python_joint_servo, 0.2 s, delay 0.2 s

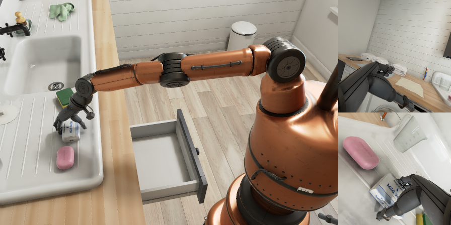R joints 51 77 -48 26 60 37 -37, 411 -757 953, -4 3 -100, 71 -71 -5, 77, tips 13 -5 104, 18 84 105, 3 84 105, -11 85 102. L joints 21 48 -7 136 112 82 -129, 406 87 1128, 18 -95 -25, -95 -10 -29, 81, tips 13 10 103, 18 -89 104, 3 -89 105, -11 -90 102. Torso joints 292. Camera 822 -82 1769, -60 -36 -71, -54 84 2
right.servo_j([0.894, 1.336, -0.834, 0.448, 1.043, 0.644, -0.644])
right.gripper.move(0.077)
right.move_thumb(0.013, -0.005, 0.104)
right.move_index(0.018, 0.084, 0.105)
right.move_middle(0.003, 0.084, 0.105)
right.move_ring(-0.011, 0.085, 0.102)
left.servo_j([0.369, 0.844, -0.126, 2.377, 1.955, 1.425, -2.258])
left.gripper.move(0.081)
left.move_thumb(0.013, 0.010, 0.103)
left.move_index(0.018, -0.089, 0.104)
left.move_middle(0.003, -0.089, 0.105)
left.move_ring(-0.011, -0.090, 0.102)
torso.move(0.292)

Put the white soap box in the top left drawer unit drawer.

right.servo_j([0.894, 1.336, -0.834, 0.449, 1.044, 0.643, -0.645])
right.gripper.move(0.064)
right.move_thumb(0.013, 0.003, 0.104)
right.move_index(0.018, 0.079, 0.105)
right.move_middle(0.003, 0.077, 0.105)
right.move_ring(-0.010, 0.077, 0.102)
